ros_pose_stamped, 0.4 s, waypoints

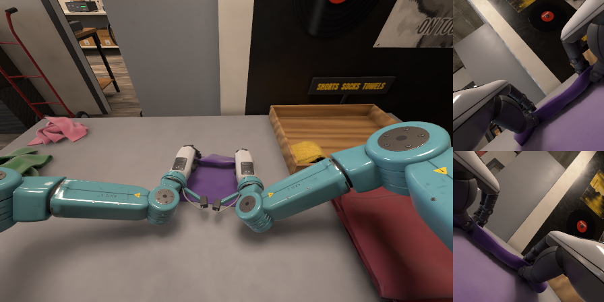R 594 -39 851, 70 7 -71, 71 -4 70, 3, tips 16 36 125, 22 53 126, 3 55 126. L 605 102 855, 70 -13 -71, -71 3 -70, 4, tips 16 -36 124, 24 -54 127, 4 -57 126. Base. Head 0 43. Camera 187 0 1281, 73 0 -68, 0 -100 0
right_pose: {position: {x: 0.5939, y: -0.0390, z: 0.8514}, orientation: {x: 0.658, y: 0.648, z: 0.298, w: 0.240}}
right_gripper: {position: 0.0030}
right_thumb: {thumb_x: 0.0161, thumb_y: 0.0360, thumb_z: 0.1249}
right_index: {index_x: 0.0216, index_y: 0.0531, index_z: 0.1265}
right_middle: {middle_x: 0.0029, middle_y: 0.0550, middle_z: 0.1260}
left_pose: {position: {x: 0.6054, y: 0.1020, z: 0.8548}, orientation: {x: -0.626, y: 0.679, z: -0.307, w: 0.229}}
left_gripper: {position: 0.0043}
left_thumb: {thumb_x: 0.0157, thumb_y: -0.0363, thumb_z: 0.1244}
left_index: {index_x: 0.0239, index_y: -0.0544, index_z: 0.1267}
left_middle: {middle_x: 0.0040, middle_y: -0.0568, middle_z: 0.1260}
base: {forward: 0.0000, left: 0.0000, turn_left: 0.000}
head: {pan: 0.000, tilt: 0.749}

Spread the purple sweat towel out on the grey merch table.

right_pose: {position: {x: 0.5934, y: -0.0395, z: 0.8520}, orientation: {x: 0.656, y: 0.653, z: 0.296, w: 0.236}}
right_gripper: {position: 0.0000}
right_thumb: {thumb_x: 0.0197, thumb_y: 0.0704, thumb_z: 0.1081}
right_index: {index_x: 0.0184, index_y: 0.0270, index_z: 0.1142}
right_middle: {middle_x: 0.0045, middle_y: 0.0432, middle_z: 0.1196}
left_pose: {position: {x: 0.6056, y: 0.1019, z: 0.8539}, orientation: {x: -0.629, y: 0.677, z: -0.305, w: 0.229}}
left_gripper: {position: 0.0264}
left_thumb: {thumb_x: 0.0151, thumb_y: -0.0259, thumb_z: 0.1244}
left_index: {index_x: 0.0207, index_y: -0.0684, index_z: 0.1244}
left_middle: {middle_x: 0.0044, middle_y: -0.0662, middle_z: 0.1252}
base: {forward: -0.0001, left: 0.0004, turn_left: 0.000}
head: {pan: -0.003, tilt: 0.749}
